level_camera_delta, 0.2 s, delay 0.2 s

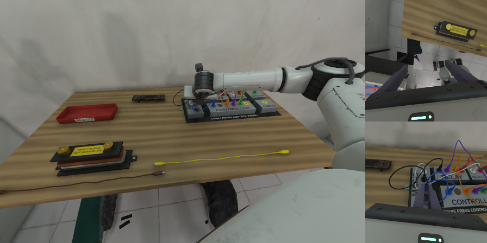R 74 363 571, 2 70 71, 100 1 -4, 12. L -449 152 60, 0 100 0, 88 0 48, 128. Base. Head -29 42. Camera 439, 0 66 75, 100 0 0

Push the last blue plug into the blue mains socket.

R494510503500500500488 L500500500
